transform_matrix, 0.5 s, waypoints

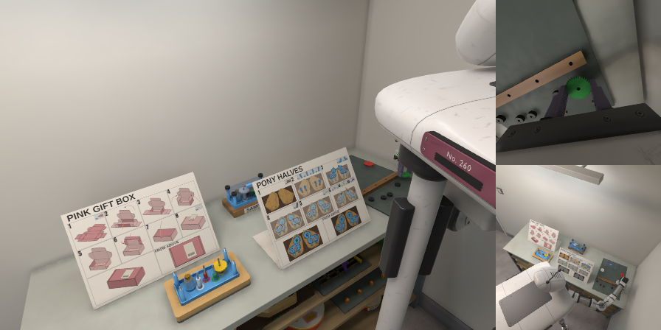R 807 -250 52, 0 0 -100, 30 -95 0, 42. Base. Camera -270 436 730, 89 2 -46, -3 -100 -9
matrix: 0.953 0.302 0.001 0.807 0.302 -0.953 -0.002 -0.250 0.001 0.002 -1.000 0.052; gripper: 0.042
base: 0.000 0.000 0.000

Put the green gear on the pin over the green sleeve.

matrix: 0.821 0.571 0.005 0.822 0.571 -0.821 -0.002 -0.073 0.003 0.004 -1.000 0.122; gripper: 0.032
